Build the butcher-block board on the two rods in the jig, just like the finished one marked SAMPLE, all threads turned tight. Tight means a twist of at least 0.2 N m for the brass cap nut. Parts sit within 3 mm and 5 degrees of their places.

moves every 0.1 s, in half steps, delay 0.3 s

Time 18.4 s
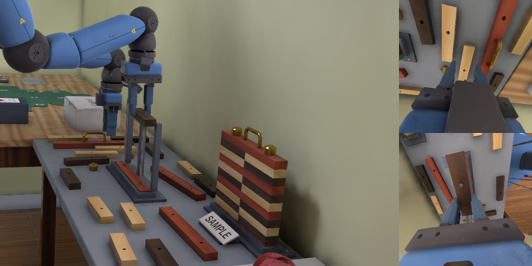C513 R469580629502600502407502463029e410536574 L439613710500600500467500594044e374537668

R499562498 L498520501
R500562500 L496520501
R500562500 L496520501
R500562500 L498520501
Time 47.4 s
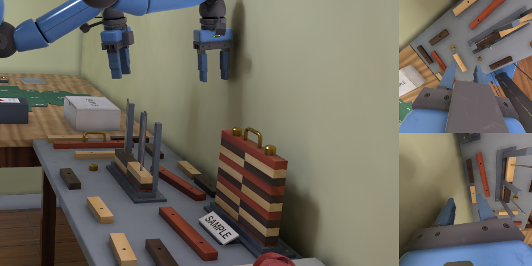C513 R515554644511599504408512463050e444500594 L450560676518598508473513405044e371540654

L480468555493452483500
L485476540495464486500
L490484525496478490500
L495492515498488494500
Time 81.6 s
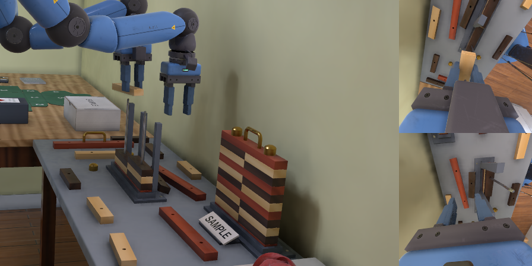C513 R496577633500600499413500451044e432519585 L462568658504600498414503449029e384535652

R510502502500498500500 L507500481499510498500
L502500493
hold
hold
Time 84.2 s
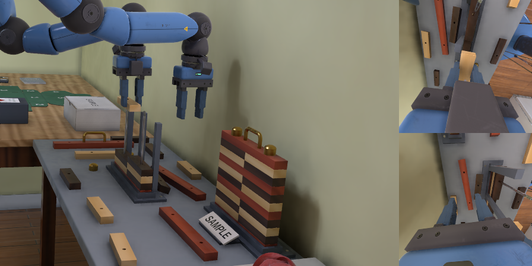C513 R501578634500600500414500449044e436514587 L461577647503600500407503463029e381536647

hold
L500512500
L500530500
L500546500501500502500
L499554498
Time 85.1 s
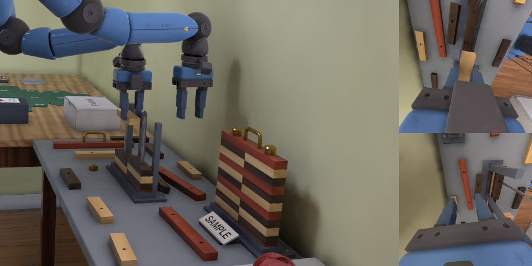C513 R501578634500600500414500449044e436514587 L461587647502600501407502463029e381536647

L500558500
L500554500
L500540500
L500524500
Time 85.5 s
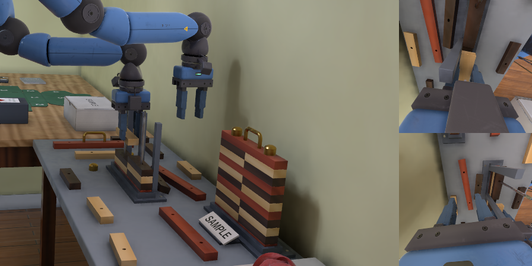C513 R501578634500600500414500449044e436514587 L461601647502600501407503463029e380537647

hold
hold
hold
hold
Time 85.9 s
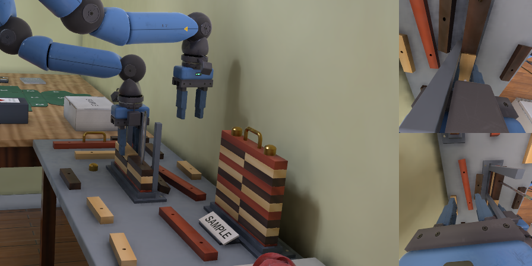C513 R501578634500600500414500449044e436514587 L462610647503600501407503463029e381536647

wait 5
L500498500500500500515
hold
hold
L500500500
hold
hold
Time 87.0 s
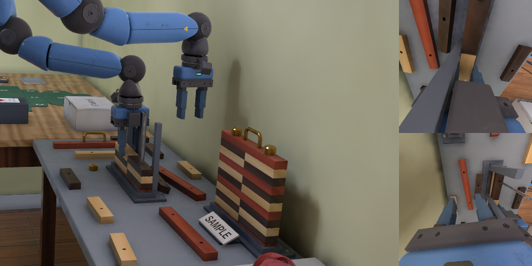C513 R501578634500600500414500449044e436514587 L462610647503600501407503463029e381536647

L500490500
L500476500
L500452500
L499426498
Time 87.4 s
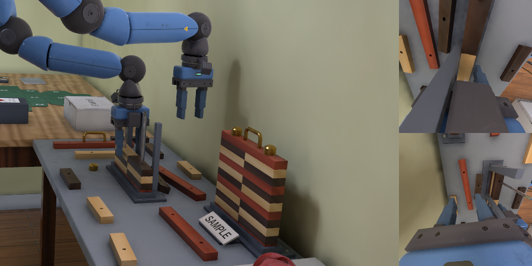C513 R501578634500600500414500449044e436514587 L462610647503600501407503463044e381536647

L499410498
L500404500
L500408500
L500420500
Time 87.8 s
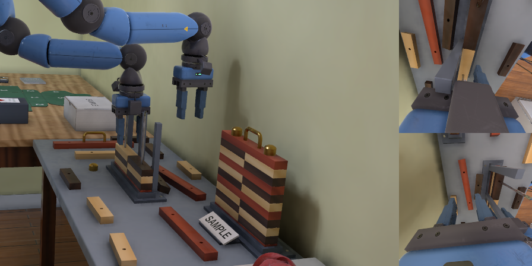C513 R501579634500600500414500449044e436514587 L462597647503600501407503463044e380537647

L500442503501492502500
L501464510500478503500
L503476519498458501500
L504480526497438500500
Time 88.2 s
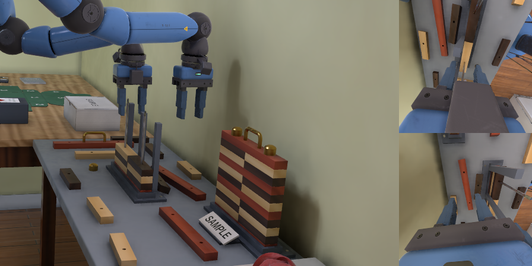C513 R501578634500600500414500449044e436514587 L462578647503600501408503462044e382536647

L502482533497426500500
L502484536497422500500
L502486536498422501500
L503486537498420501500
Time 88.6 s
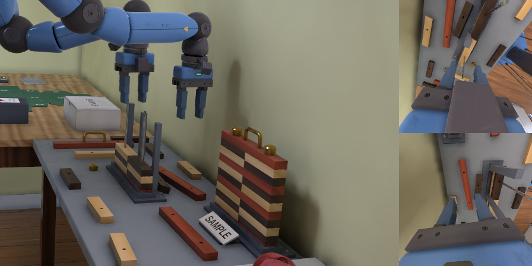C513 R501578634500600500414500449044e436514587 L462573652502600501428502430044e384535649

L503486537500420500500
L502490538500422500500
L500492540500422500500
L499492541500420500500
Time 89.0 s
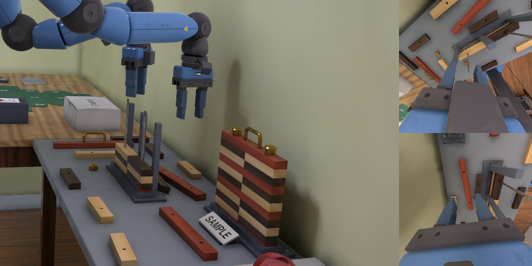C513 R501578634500600500414500449044e436514587 L463570659501600500474501404044e386534651

L500492543499420498500
L502492541499422498500
L502492541498420501500
L502492541498420501500
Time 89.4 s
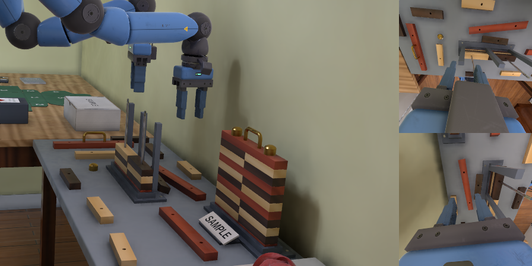C513 R501578634500600500414500449044e436514587 L463568669501600501541501409044e387533656

L502492541500422500500
L502492541500422500500
L500492540500422500500
L500492540500422500500
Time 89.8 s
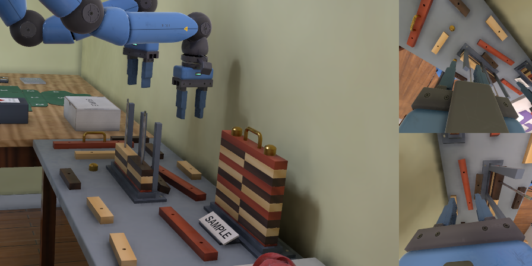C513 R501578634500600500414500449044e436514587 L463567678500600500586500449044e389531660

L502492536500428500500
L501494531500440500500
L501496523500454500500
L500496516502470499500
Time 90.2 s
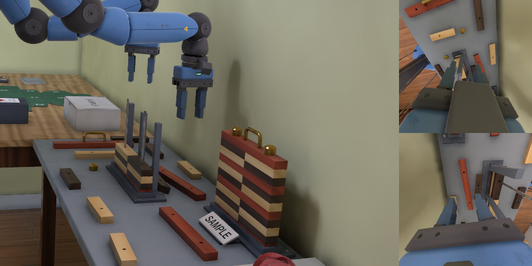C513 R501578634500600500414500449044e436514587 L463565686500600500600500499044e390529663

L499498508502486499500
hold
L499498498501498502500
hold
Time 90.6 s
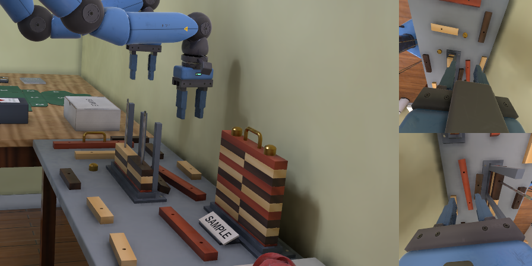C513 R501579634500600500414500449044e436514587 L463564692500600500593500536044e391528665

L502500499500500500500
L500500500
hold
hold
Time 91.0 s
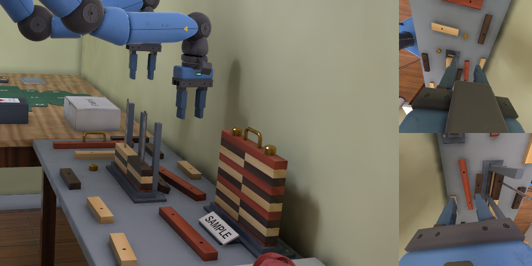C513 R501578634500600500414500449044e436514587 L463564692500600501593500537044e391528665

hold
R500502500 L500502500
R500512500e500512500 L500512500e500512500
R500526500e500528500 L500526500e500528500
R500538500e500540500 L500538500e500538500
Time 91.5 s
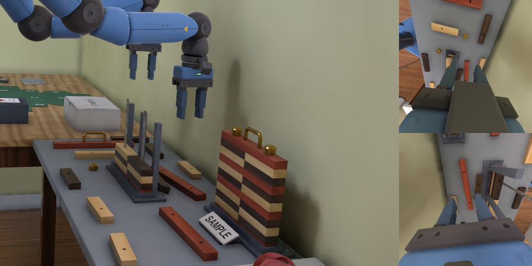C513 R501579634500600500414500449044e436514587 L463564692500600500593500537044e391528665

R500546500e500540500 L500548500e499542498
R500550500e500540500 L500550500e497542500
R500544500e500540500 L499544498e500540500
R500538500e500540500 L499538498e500540500
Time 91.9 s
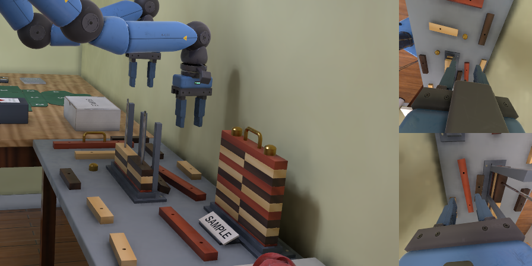C513 R501587634500600500414500449044e436521587 L463573692500600500593500537044e391536665

R500536500e500540500 L500536500e500540500
R499540498e500540500 L500540500e500540500
R500540500e500540500 L500540500e500540500
R500540500e500542500 L500540500e500540500
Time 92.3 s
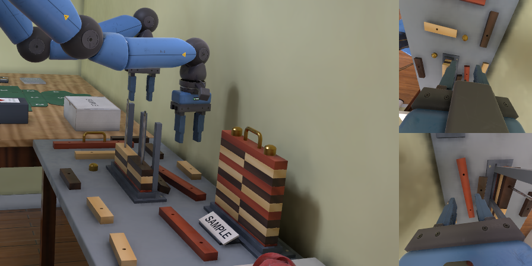C513 R501596634500600500414500449044e436528587 L463581692500600500593500537044e391543665

R500538500e500542500 L500538500e500540500
R499538498e500542500 L500538500e500540500
R499536498e500542500 L499536498e500540500
R500530500e499542498 L499528498e501538502
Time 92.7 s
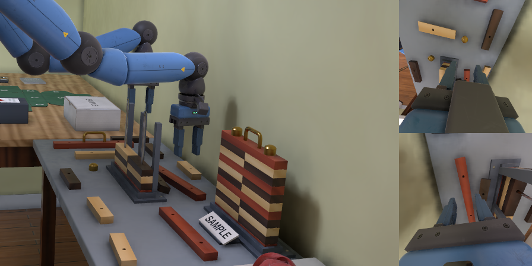C513 R501606634500600500414500449044e436539587 L464592692500600500593500537044e391554665

R498516501e500530500 L500516500e503528500
hold
hold
R499500498
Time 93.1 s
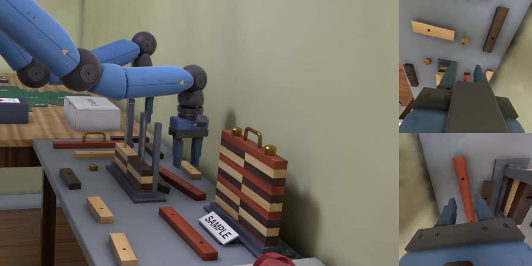C513 R501612634500600500414500449044e436548587 L464598692500600500593500537044e391562665

hold
hold
R500512500
R500522500
